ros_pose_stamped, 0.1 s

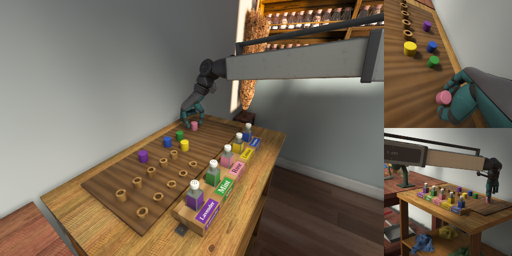R 856 -158 38, -15 -11 -98, 79 58 -19, 38, tips 15 19 122, 24 72 123, 6 72 123, -9 31 78, -18 32 70. Camera 498 428 367, 47 -75 -46, -85 -52 -2
pose: {position: {x: 0.8556, y: -0.1582, z: 0.0376}, orientation: {x: -0.451, y: -0.887, z: 0.085, w: 0.043}}
gripper: {position: 0.0375}
thumb: {thumb_x: 0.0152, thumb_y: 0.0195, thumb_z: 0.1219}
index: {index_x: 0.0235, index_y: 0.0724, index_z: 0.1231}
middle: {middle_x: 0.0063, middle_y: 0.0716, middle_z: 0.1228}
ring: {ring_x: -0.0087, ring_y: 0.0314, ring_z: 0.0785}
little: {little_x: -0.0181, little_y: 0.0325, little_z: 0.0705}

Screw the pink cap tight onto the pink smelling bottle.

pose: {position: {x: 0.8556, y: -0.1580, z: 0.0331}, orientation: {x: -0.451, y: -0.887, z: 0.085, w: 0.043}}
gripper: {position: 0.0291}
thumb: {thumb_x: 0.0152, thumb_y: 0.0236, thumb_z: 0.1219}
index: {index_x: 0.0235, index_y: 0.0664, index_z: 0.1231}
middle: {middle_x: 0.0063, middle_y: 0.0666, middle_z: 0.1227}
ring: {ring_x: -0.0085, ring_y: 0.0313, ring_z: 0.0784}
little: {little_x: -0.0175, little_y: 0.0319, little_z: 0.0702}
